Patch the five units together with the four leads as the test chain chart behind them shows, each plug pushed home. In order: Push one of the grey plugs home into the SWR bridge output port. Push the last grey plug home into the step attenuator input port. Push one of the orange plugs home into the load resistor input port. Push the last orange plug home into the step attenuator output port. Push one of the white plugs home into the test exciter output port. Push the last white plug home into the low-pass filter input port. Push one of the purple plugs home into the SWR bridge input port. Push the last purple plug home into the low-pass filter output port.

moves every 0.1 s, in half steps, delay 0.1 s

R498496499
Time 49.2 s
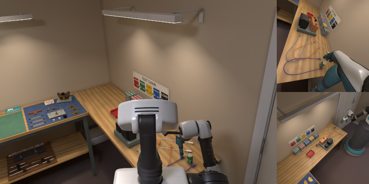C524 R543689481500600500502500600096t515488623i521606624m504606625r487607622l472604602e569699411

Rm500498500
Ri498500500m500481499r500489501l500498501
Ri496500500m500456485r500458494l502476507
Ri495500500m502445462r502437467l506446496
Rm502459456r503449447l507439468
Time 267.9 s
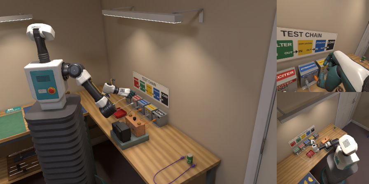C524 R475700671544580539589467467013t517527606i517567608m506543574r490540566l478540559e437678581

B479487497
B476485496
B473483496
B471482496
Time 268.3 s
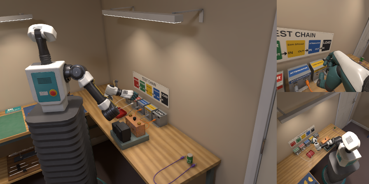C524 R482700660545580539588467467013t517527606i517567608m506543574r490540566l478540559e443678571

B468481496
B466480495
B465479495
R498496499 B463478495
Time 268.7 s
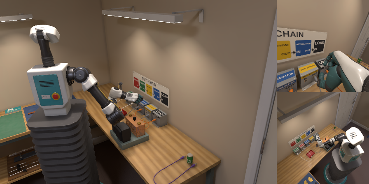C524 R491700646545580539588467466013t517527606i517567608m506543574r490540566l478540559e451678557

B460476495
B460476494
B459475494
B458475494
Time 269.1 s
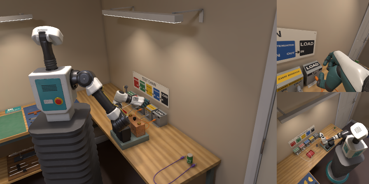C524 R504699625546580538587467464013t517527606i517567608m506543574r490540566l478540559e461678539

B457474494
B457474494
B455473494
B455473494
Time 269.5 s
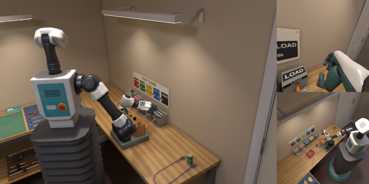C524 R516699604547580537587467462013t517527606i517567608m506543574r490540566l478540559e472678519

B456474494
B457474494
B457474494
B457474494
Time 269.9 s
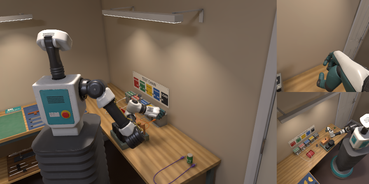C524 R527699584547580536586467461013t517527606i517567608m506543574r490540566l478540559e483678498

B458475495
B458475495
B460476494
B462477494
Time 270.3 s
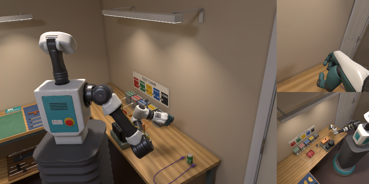C524 R540699561548580535585467459013t517527606i517567608m506543574r490540566l478540559e493678477

B464478495
B465479496
B467481496
B469481496
